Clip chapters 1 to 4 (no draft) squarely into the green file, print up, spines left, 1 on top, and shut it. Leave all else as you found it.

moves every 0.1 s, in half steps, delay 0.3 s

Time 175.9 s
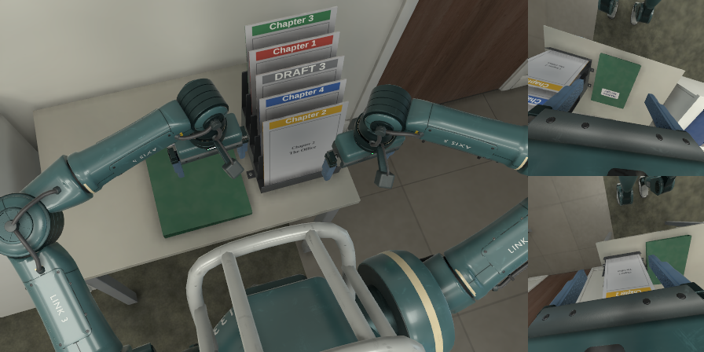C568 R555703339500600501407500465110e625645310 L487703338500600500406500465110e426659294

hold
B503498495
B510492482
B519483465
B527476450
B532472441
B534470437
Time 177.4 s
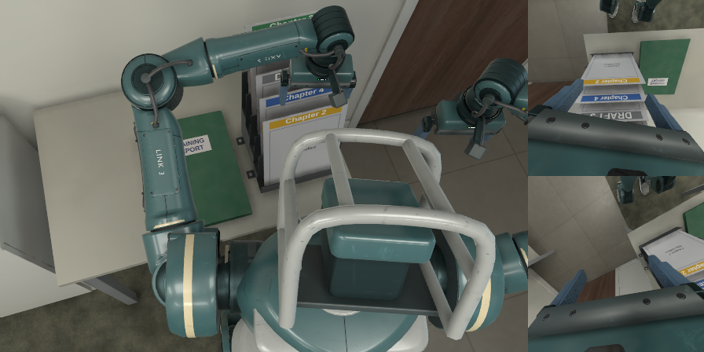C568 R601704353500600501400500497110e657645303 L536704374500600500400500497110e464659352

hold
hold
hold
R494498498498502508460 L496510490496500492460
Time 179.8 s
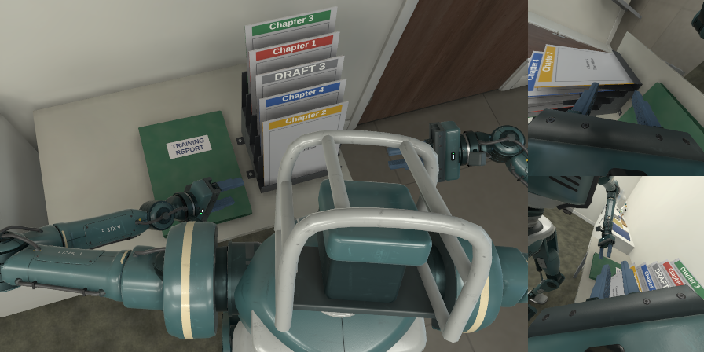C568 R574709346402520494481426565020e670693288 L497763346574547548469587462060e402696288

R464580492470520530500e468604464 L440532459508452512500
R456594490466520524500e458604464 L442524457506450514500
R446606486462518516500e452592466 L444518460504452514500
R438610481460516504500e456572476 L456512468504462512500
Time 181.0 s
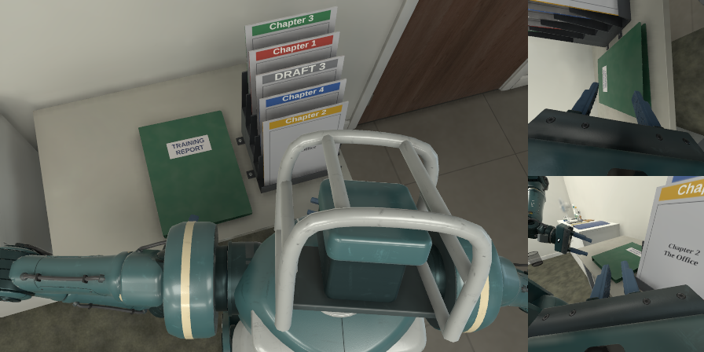C568 R540763338406513531529486595020e655733284 L472776328517548586486588454060e403704284

R470524492482502474500
R472524490484500474500
R474520492484500478500
R478516494488500484500
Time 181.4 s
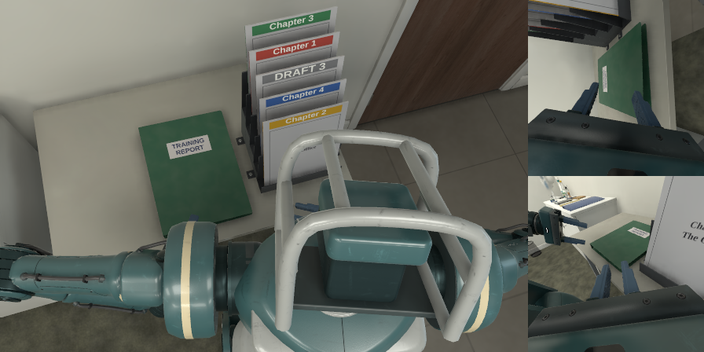C568 R532769337411535530530495595020e653730305 L472776328517548586486588454060e403704284

R490508496494500492500
hold
hold
hold
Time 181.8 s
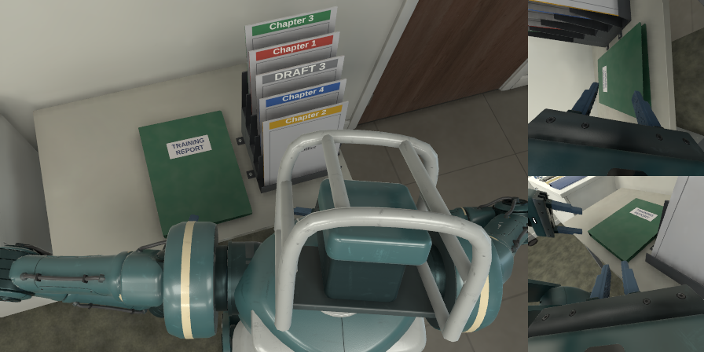C568 R527773335417550526530500595020e646729321 L472776328517548586486588454060e403704284

R498502500 L500504500
R500514500e500518496 L500514500e500514500
R500532500e500536496 L500530500e500530500
R500544500e500544498 L500542500e500540500
R500546502e498544498 L500546500e500544502
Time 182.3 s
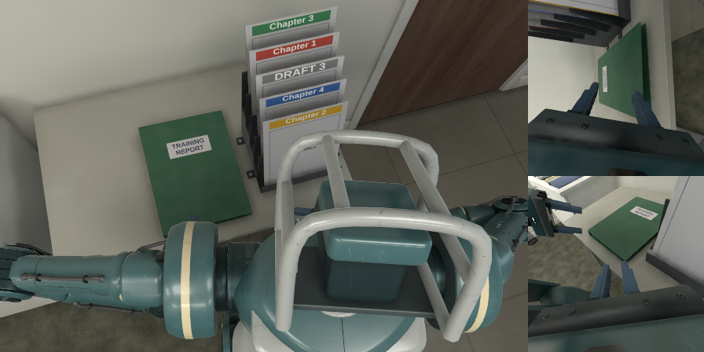C568 R527773335418550526530500595020e646729322 L472777328517548586486588454060e403704284

R500542500e500542498 L500544500e500542500
R500530500e500538502 L500532500e498534498
R500514500e500522504 L500516500e498516498
hold
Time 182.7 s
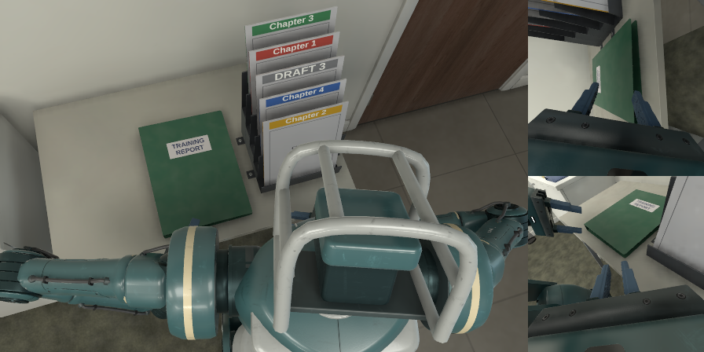C568 R527782335418550526530500595020e646738321 L472785328517548586486588454060e404713284

hold
hold
hold
L508512516
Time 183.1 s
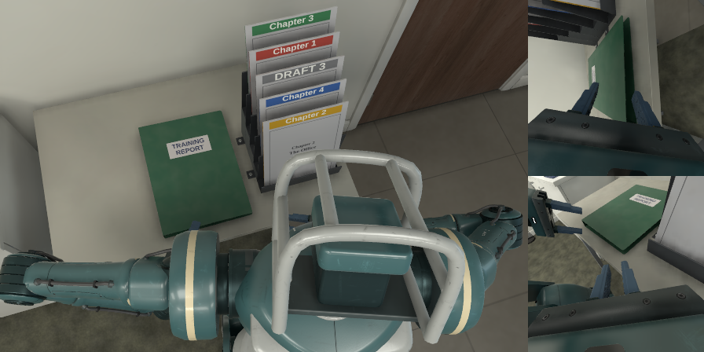C568 R527786335417550526530500595020e646743321 L472790328517548586486588454060e403717284

L516524534
L520526550
L520524556502500500500
L514516548
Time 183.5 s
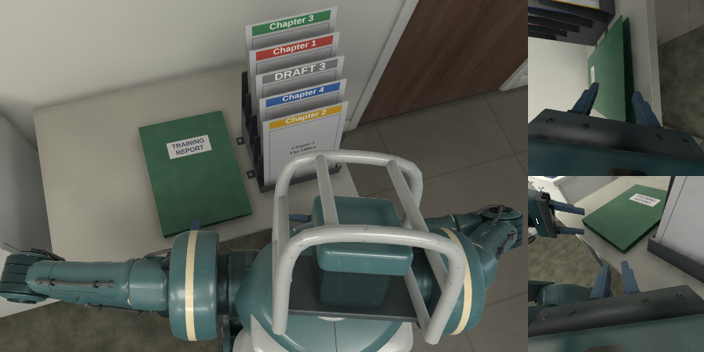C568 R527786335417550526530500595020e646743321 L473792330517548586486588454060e404719285

L508506536
L502496520500500496500
L498488508504500490500
L494476500514500478500
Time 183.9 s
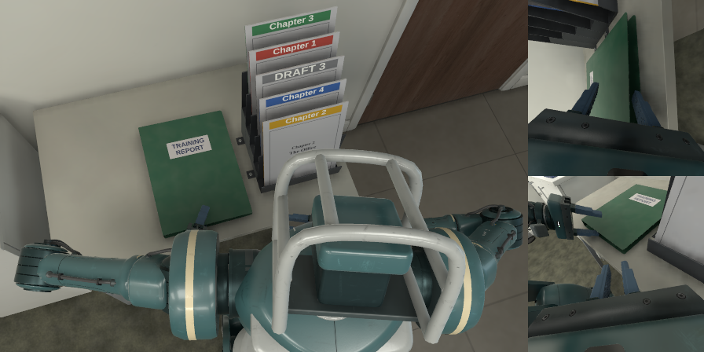C568 R527787335417550526530500595020e646743321 L477796341517547587486588455060e407726291

L488464496522498466500
L482458492528498458500
L478458488532496454500
L474460486534494454500
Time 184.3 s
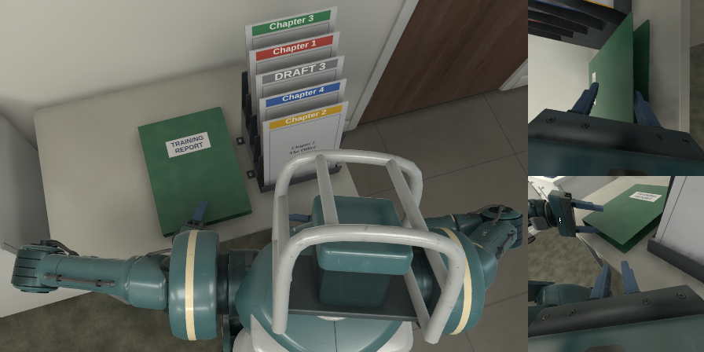C568 R527787335417550526530500595020e646743321 L476792343522538590498592462060e406724290

L470462486534492454500
L468464484534490454500
L468464484532490454500e512528510
L474472488524494464500
